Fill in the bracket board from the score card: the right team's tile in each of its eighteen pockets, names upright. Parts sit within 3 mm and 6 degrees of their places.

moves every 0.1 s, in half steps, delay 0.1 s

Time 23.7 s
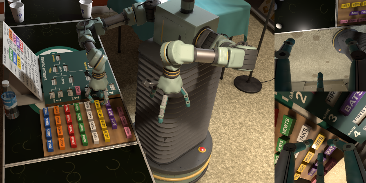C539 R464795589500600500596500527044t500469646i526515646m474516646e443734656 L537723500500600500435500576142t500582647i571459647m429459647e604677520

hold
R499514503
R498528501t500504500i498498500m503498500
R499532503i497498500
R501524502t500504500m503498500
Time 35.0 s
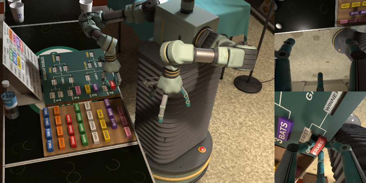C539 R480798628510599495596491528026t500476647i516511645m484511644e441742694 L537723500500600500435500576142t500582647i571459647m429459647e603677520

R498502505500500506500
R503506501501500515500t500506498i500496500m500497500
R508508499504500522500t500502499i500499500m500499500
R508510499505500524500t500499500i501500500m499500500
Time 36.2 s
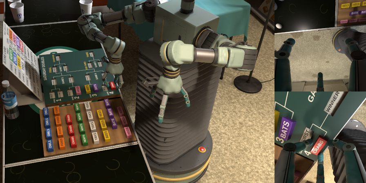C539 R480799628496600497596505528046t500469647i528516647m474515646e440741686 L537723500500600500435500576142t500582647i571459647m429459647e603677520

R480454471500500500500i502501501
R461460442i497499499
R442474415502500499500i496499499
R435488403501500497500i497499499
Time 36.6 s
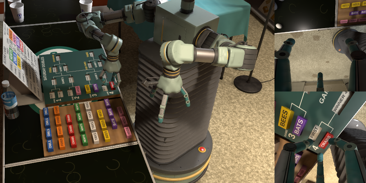C539 R475793621496600498596505528047t500469647i529516647m474515647e439737682 L537722500500600500435500576142t500582647i571459647m429459647e603677520

R432494400501500497500i498499500
R432498402501500497500
R432496402
R434498405
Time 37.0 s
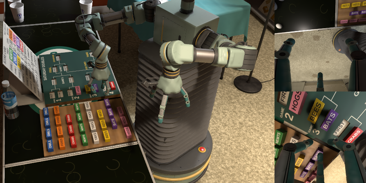C539 R463792603498600499596502528045t500469647i527515647m474515647e440734671 L537723500500600500435500576142t500582647i571459647m429459647e603677520

R442498415500500500500
R452502431499500498500
R467510453499500498500
R482516475
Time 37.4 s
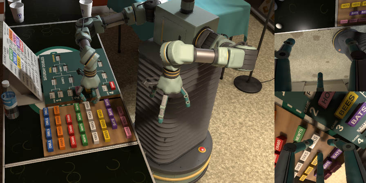C539 R453793588500600500596500528045t500469647i526515647m474515647e442732659 L537723500500600500435500576142t500582647i571459647m429459647e604677520

R493512492500500500500 L501496504
hold
hold
hold
hold
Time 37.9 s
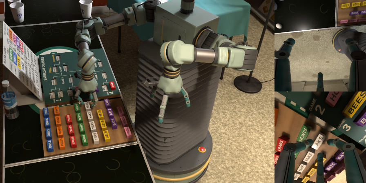C539 R451795585500600500596500528045t500469647i526515647m474515647e443733655 L537723500500600500435500576142t500582647i571459647m429459647e604677520

hold
R499498503
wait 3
R499514503
R499528503t500505500i496498500m504498500
R500532504t500506500i495497500
R501522504t500506500m504497500
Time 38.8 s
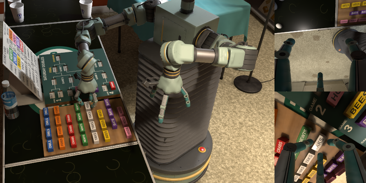C539 R451798585500600500596500528043t500470647i526515647m475515647e443735656 L537723500500600500435500576142t500582647i571459647m429459647e604677520

R501510502t500505500i495497500m504497500
R501504502t500501500i499499500m501499500
Rt500504498i496497498m504497498
Rt500507497i493495497m507496497
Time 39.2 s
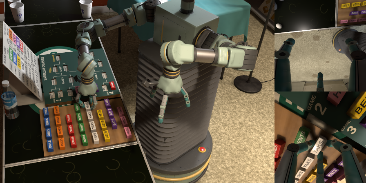C539 R451801585500600500596500528033t500475647i521513647m479513647e444736656 L537723500500600500435500576142t500582647i571459647m429459647e604677520

Rm506496497
R501494502t500508497m504495498
R501478504500502500500i498495498m501495499
R503460507t500507498i499495499
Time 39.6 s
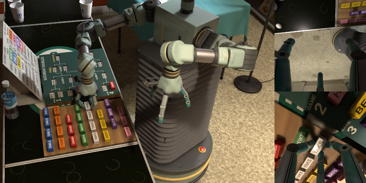C539 R451801585500600500596500528027t500476647i516512645m483512645e444736656 L537723500500600500435500576142t500582647i571459647m429459647e604677520

R512444525499500498500i497496498m503496499
R523442549499500496500
R536456576498500494500
R543478595498500494500
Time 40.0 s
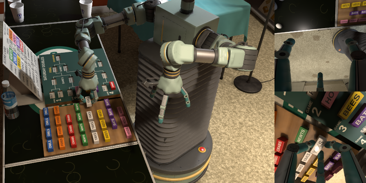C539 R453793589501600500596499528027t500476647i516512645m483512645e442732659 L537723500500600500435500576142t500582647i571459647m429459647e604677520

R547492606499500492500e487520590
R550498607498500490500e493522593
R549500605498500490500e497520593
R547502600499500492500
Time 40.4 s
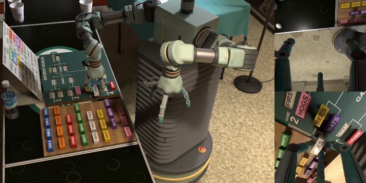C539 R461790607505600498596496527027t500476647i516512645m484512645e439734676 L537722500500600500435500576142t500582647i571459647m429459647e604677520

R539510586499500492500
R531520570499500492500
R518528542499500492500
R510528520
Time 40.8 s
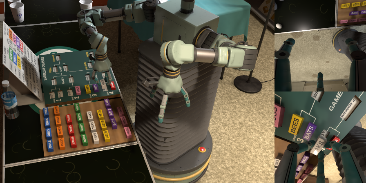C539 R468792623510599497596492528027t500476647i516512645m484512645e439737691 L537722500500600500435500576142t500582647i571459647m429459647e604677520

R504518505499500496500
hold
R501500502i499495499
hold
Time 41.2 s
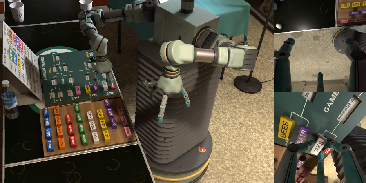C539 R469796625512599496596489528027t500476647i516512645m484512645e440739694 L537723500500600500435500576142t500582647i571459647m429459647e603677520

Ri497496498
hold
R501502502499500503500
R501506502497500503500
